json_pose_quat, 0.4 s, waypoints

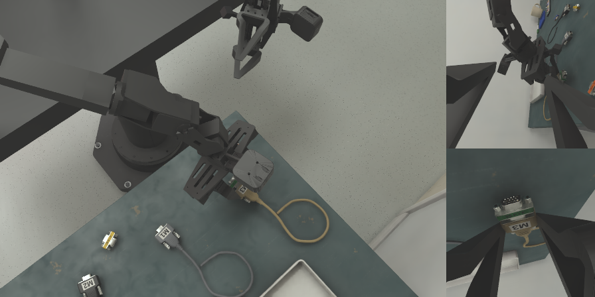R 541 -62 841, 48 20 -85, -21 97 11, 33. L 399 47 963, 54 -84 -1, -2 -1 -100, 52. Camera 654 -240 1501, -27 28 -92, 65 76 4
{"right": {"position": [0.541, -0.062, 0.841], "rotation": [0.259, -0.090, 0.958, 0.079], "gripper": 0.033}, "left": {"position": [0.399, 0.047, 0.963], "rotation": [0.191, -0.207, 0.678, -0.679], "gripper": 0.052}}

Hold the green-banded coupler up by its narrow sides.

{"right": {"position": [0.546, -0.062, 0.821], "rotation": [0.281, -0.106, 0.952, 0.054], "gripper": 0.029}, "left": {"rotation": [0.192, -0.208, 0.678, -0.679]}}
